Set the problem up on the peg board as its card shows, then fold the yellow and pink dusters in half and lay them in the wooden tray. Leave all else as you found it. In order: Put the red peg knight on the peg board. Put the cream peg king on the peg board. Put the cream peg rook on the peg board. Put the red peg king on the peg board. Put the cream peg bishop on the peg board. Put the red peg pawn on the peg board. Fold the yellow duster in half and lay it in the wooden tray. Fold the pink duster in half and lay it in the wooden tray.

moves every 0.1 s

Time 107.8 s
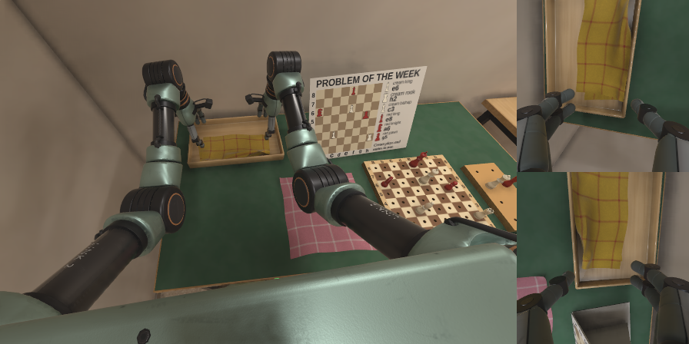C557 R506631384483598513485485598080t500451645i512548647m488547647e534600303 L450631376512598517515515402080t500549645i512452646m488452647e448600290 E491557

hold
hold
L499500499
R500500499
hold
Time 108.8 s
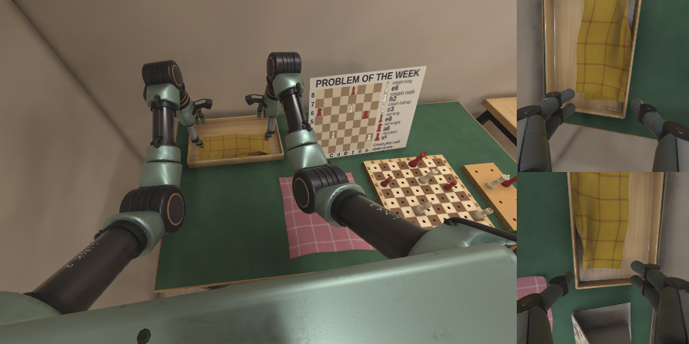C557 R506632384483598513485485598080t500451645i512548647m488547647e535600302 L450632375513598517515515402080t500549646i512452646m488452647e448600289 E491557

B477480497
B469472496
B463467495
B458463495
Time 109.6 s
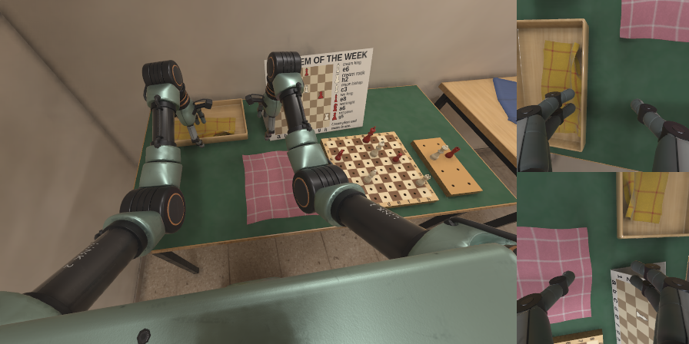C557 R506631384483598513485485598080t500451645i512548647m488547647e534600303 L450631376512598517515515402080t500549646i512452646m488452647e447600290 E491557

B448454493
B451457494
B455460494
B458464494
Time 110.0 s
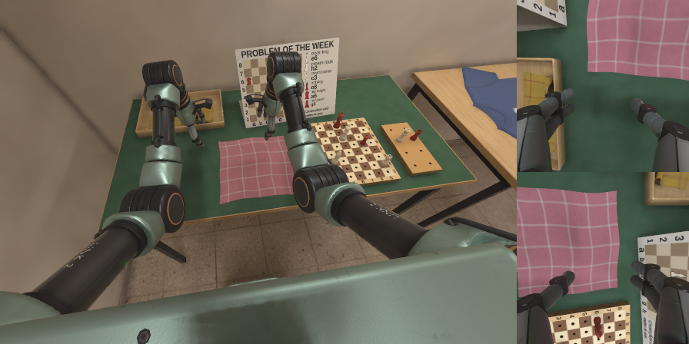C557 R506632385483598513485485598080t500451645i512548647m488547647e533600304 L450631376512598517515515402080t500549646i512452646m488452647e447600291 E491557

B465469495
B471474496
B478480498
B487488499
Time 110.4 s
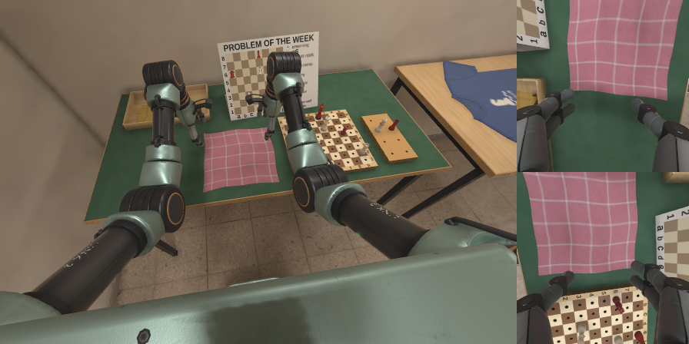C557 R505632385482598513485484598080t500451645i512548647m488547647e533600304 L450631376512598517515515402080t500549646i512452646m488452647e446600291 E491557

hold
hold
hold
hold
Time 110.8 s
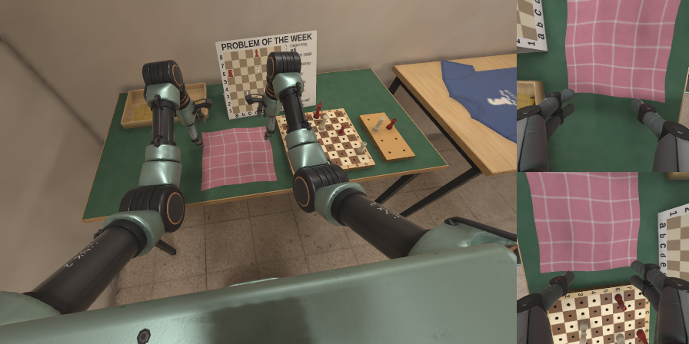C557 R506632385483598513485485598080t500451645i512548647m488547647e534600304 L450632376512598517515515402080t500549646i512452646m488452647e447599291 E491557

hold
hold
hold
hold
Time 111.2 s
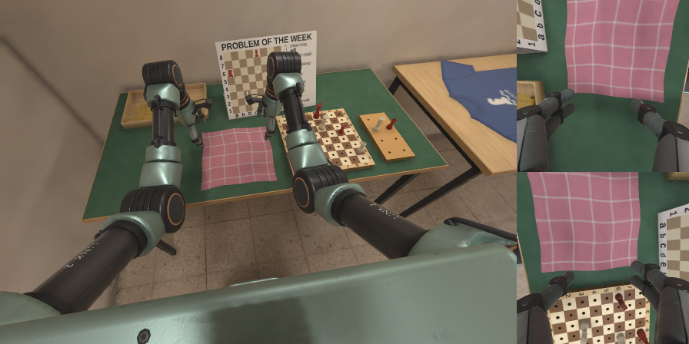C557 R506632384483598513485485598080t500451645i512548647m488547647e534600304 L450631376512598517515515402080t500549646i512452646m488452647e447600291 E491557

hold
hold
hold
R500509497499500498500 L502509498498500502500
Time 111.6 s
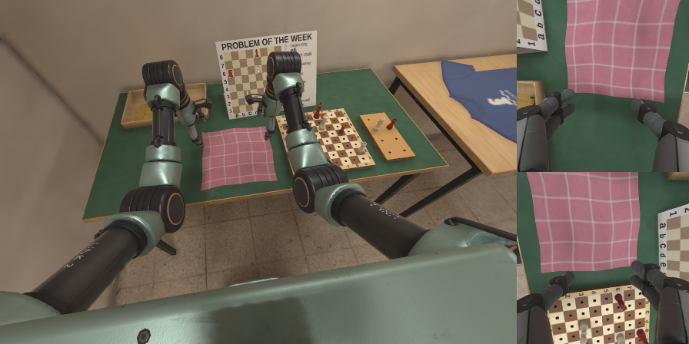C557 R506632384483598513485485598080t500451645i512548647m488547647e534600303 L450632376512598517515515402080t500549646i512452646m488452647e447600290 E491557

R499522497497501495500 L503522498496500503500
R498535496495501493500 L505534498494500505500
R498541496494501492500 L505541497492500506500
R499541495493501491500 L506541497492500506500
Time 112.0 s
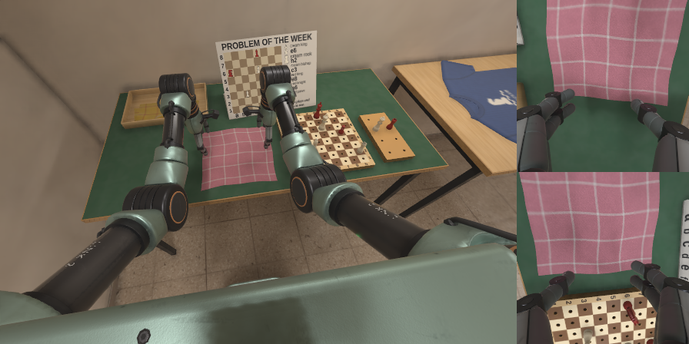C557 R505645383492599506485493599080t500451645i512548647m488547647e532599304 L452645375506600508514507401080t500549646i512452646m488452647e449598291 E491557

R499535496494501492500 L505536497493500506500
R499526497497501495500 L503527498496500504500
R500519497 L501519498498500502500
R500516498 L500515497
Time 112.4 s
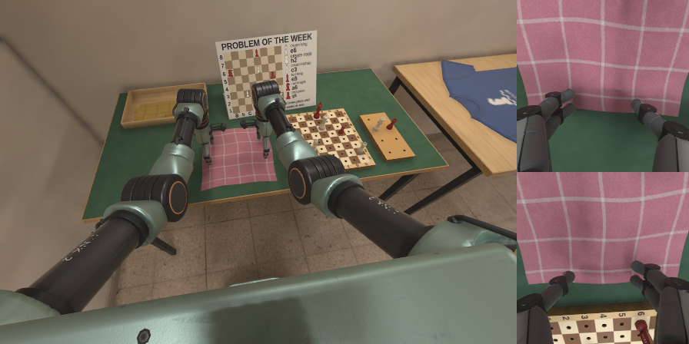C557 R505658382500600500486500599080t500451645i512548647m488547647e531595306 L453658374500600500514500401080t500549646i512452646m488452647e450594294 E491557

R500514498 L500513498
R500508498 L500509498
L500502499
hold
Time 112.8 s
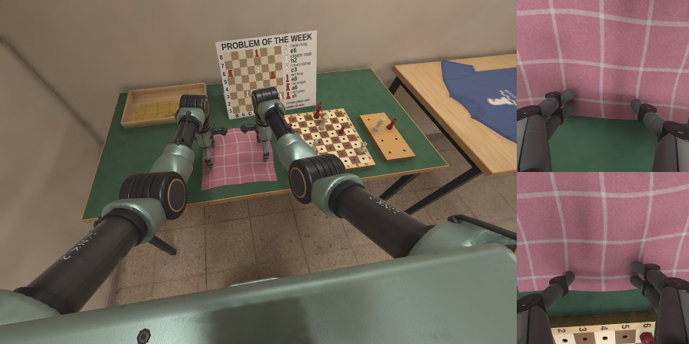C557 R505662382500600500486499599080t500451645i512548647m488547647e531595306 L453662374500600500514500401080t500549646i512452646m488452647e449593295 E491557

hold
hold
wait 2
R501498498 L501498497
hold
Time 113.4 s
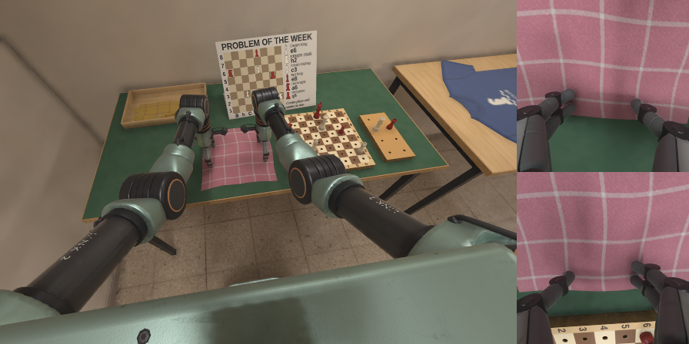C557 R505662382500600501486499599080t500451645i512548647m488547647e531595306 L453662374500600500514500401080t500549646i512452646m488452647e449593295 E491557

hold
hold
hold
R500500499 L500500499
R500501498 L500501498
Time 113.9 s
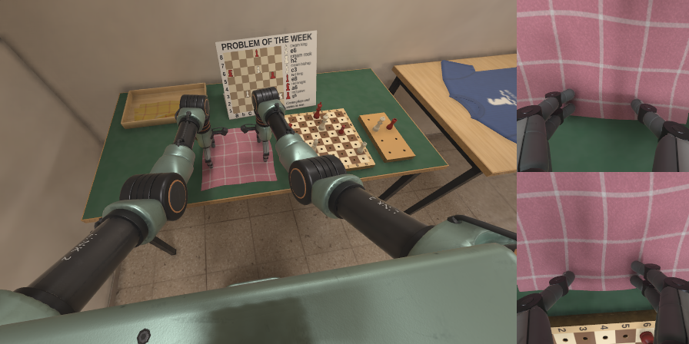C557 R505662382500600501486499599080t500451645i512548647m488547647e531595306 L453662374500600500514500401080t500549646i512452646m488452647e450593295 E491557

R501501498 L499501498
R501502498 L499502498
R500502499 L500502498
R500502499 L500502498
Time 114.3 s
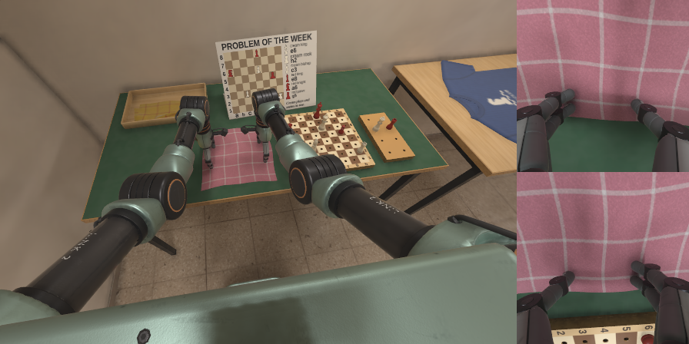C557 R505663382500600501486499599080t500451645i512548647m488547647e531595307 L453663375500600500514500401079t500549646i512452646m488453646e449593295 E491557

R500502498m500501500
L500503498
R500502499i500501500
R500503499
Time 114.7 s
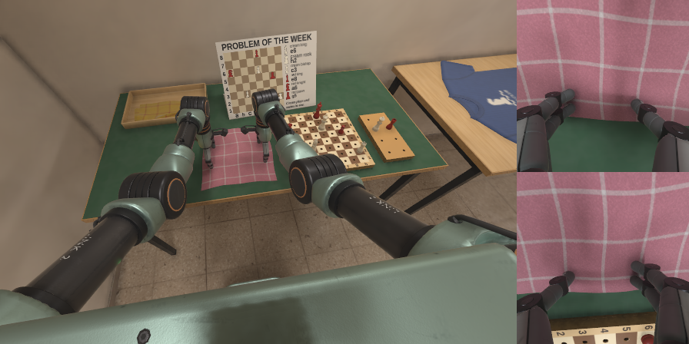C557 R505663383500600501486499599079t500451645i512547647m488547647e531594307 L453663375500600501514501401079t500549645i512453646m488453646e449593296 E491557

Rm500502500
hold
Rt500501501i500502500 Lm500499501
Rm500503500 Li500499501
hold
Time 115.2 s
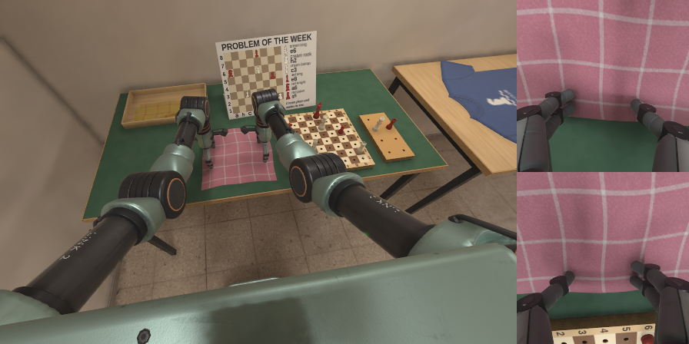C557 R505663383500600501486499599079t500451646i512547646m488547646e531594308 L453663375500600501514501401079t500549645i512452647m488453647e449593296 E491557

R500502498
Ri500502500m500503500 Lm500498500
Ri500502500 Li500498500
Ri500501500m500501500 Li500499500m500499500
R500502498t500506499i500495500m500495500 L500502497t500494500i500504500m500504500
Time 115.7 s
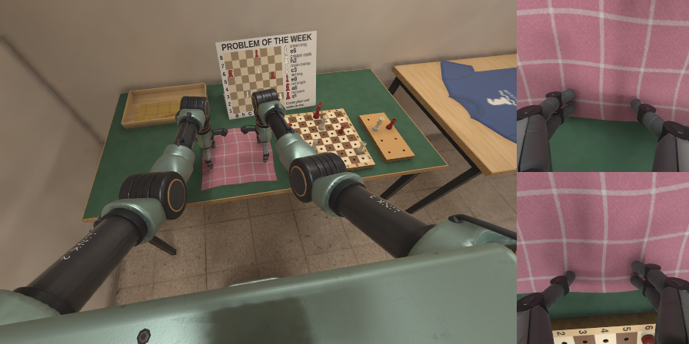C557 R505663383500600501486499599079t500451646i512548646m488548646e531594308 L453663375500600501514501401079t500549645i512453647m488453647e449593296 E491557

Rt500512499i500490500m500490500 Lt500487500i500509500m500509500
Rt500517499i500486500m500486500 L500503497t500482499i500513499m500513499
Rt500515499i500486500m500486500 L500503497i500513499m500513499
Rt500514498i500486499m500485499 Lt500485498i500515499m500515499
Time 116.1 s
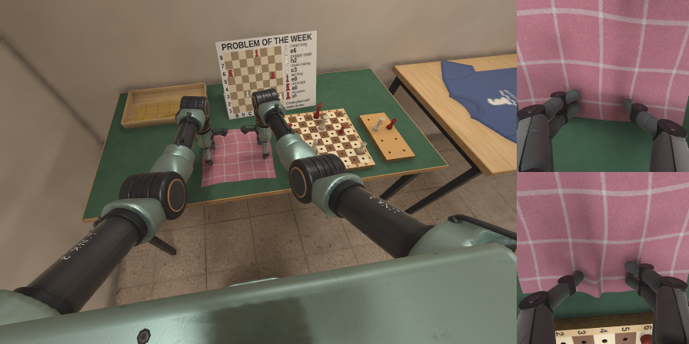C557 R505663383500600501486498599055t500466645i512537647m488539646e531595307 L453663375500600501514501401056t500535645i512461646m488461646e449593295 E491557

Rt500509499 Lt500490498
Rt500502500i500496500m500493500 Lt500497500i500506500m500506500
R501502496t500494501i500502500m500499500 Lt500506501i500501500m500500501
Rt500490502i500506501m500503501 L501502494499500500500t500511502i500497501m500496501
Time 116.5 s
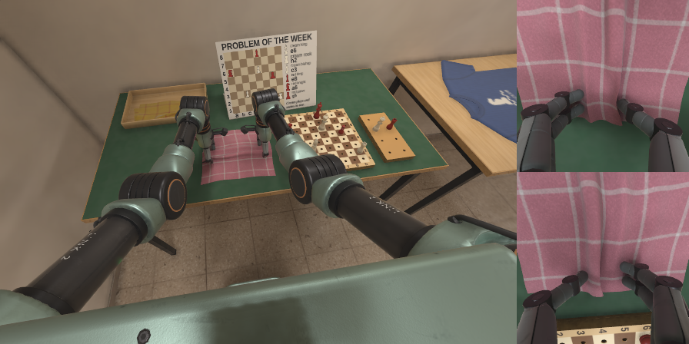C557 R505663383500600502486498599048t500469644i512532646m488536646e531595307 L453663375500600502514502401049t500531645i512465646m488465646e449593295 E491557

R501502495t500492501i500505500m500501500 Lt500508501i500499500m500498500
Rt500493501i500504501 Lm500499500
R501503497t500497501i500500501m500497501 L500503497t500500501
Rt500500501i500499500m500499500 Lt500494500i500505500m500505500
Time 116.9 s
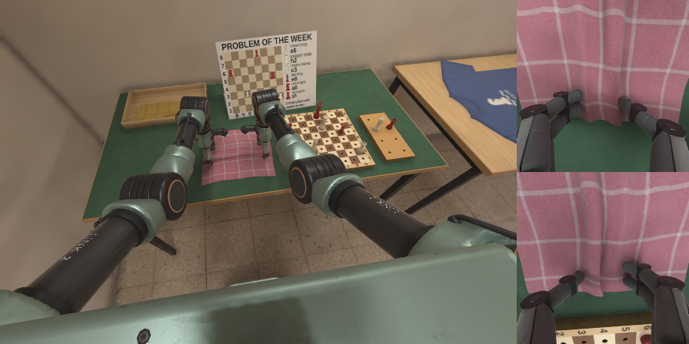C557 R505663383500600501486499599054t500465645i512535647m488536647e531595307 L453663375500600501514501401054t500535645i512463646m488464646e449593295 E491557

Rt500507499i500495499m500495499 Lt500488498i500509499m500509499
Rt500514497i500490498m500490498 Lt500484496i500513498m500513498
R501503498t500517496i500488498m500487498 Lt500485496i500513498m500514498
Rt500515497i500489499m500487499 Lt500489497i500512498m500514498
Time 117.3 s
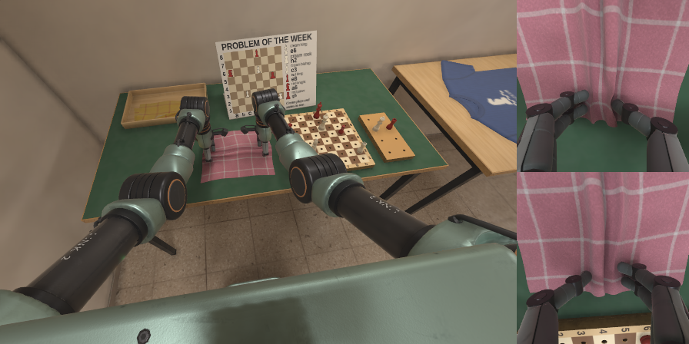C557 R505663383500600501486499599038t500476643i512528645m488534645e531594307 L453663375500600502514502401032t500521642i512473645m488471645e449593295 E491557

R501502496t500510498i500490499m500486499 Lt500494499i500508499m500510499
Rt500506499m500487499 Lt500499501i500504500m500507500
Rt500503500 L501502496t500501502i500501501
Rt500500502i500498501m500493500 L501502496t500504502i500499501m500502501
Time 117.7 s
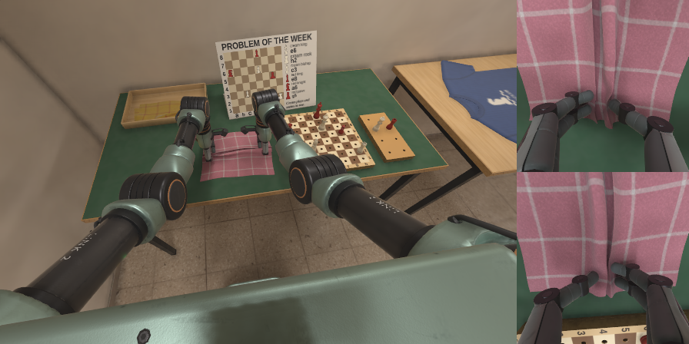C557 R505663383500600502486498599019t500486641i512519644m488524645e531595307 L453663375500600502514502401022t500517642i512479645m488477645e449593295 E491557

R501503496t500498502i500500501m500496500 L501503495t500506502i500498501m500501501
Rt500496502i500501501m500498500 L500503496t500507502i500497501m500499501
R501503496t500494502i500502501m500498501 Lt500504502m500498501
Rt500493502i500503501m500498501 Lt500497500i500502500m500502500
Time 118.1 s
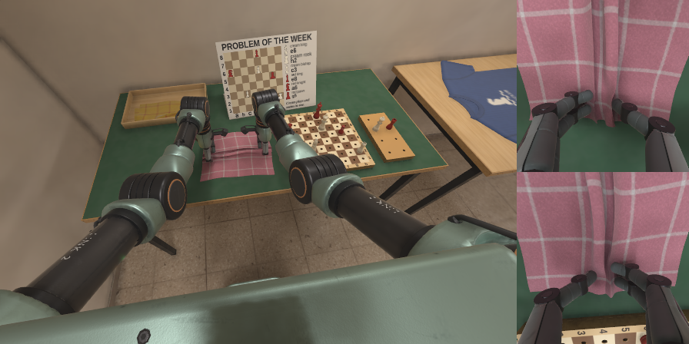C557 R505663383500600502486498599021t500483644i512519645m488524645e531595307 L453663375500600502514502401026t500521644i512478645m488476646e449593295 E491557

Rt500496502i500501501 Lt500491498i500506499m500506499
Ri500502501m500500501 Lt500487496i500510498m500510498
Rt500503500i500497500m500497500 Lm500510498
Rt500509497i500493498m500493498 L501503495t500492497i500509498m500511498
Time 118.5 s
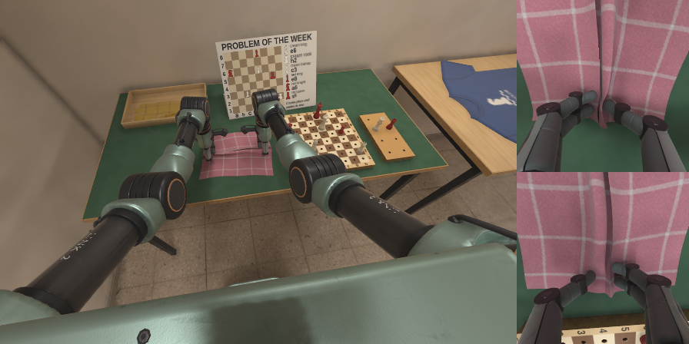C557 R505663383500600502486498599022t500482645i512520646m488523646e531594307 L453663375500600502514502401008t500509641i512485644m488482644e449593295 E491557

R501503496t500513495i500489497m500489497 Lt500495499i500508498m500509498
Rt500512495m500488497
R501502496i500493498 L500503496t500496500i500506499m500507499
Rt500505499i500495499m500492499 Li500506499m500506499
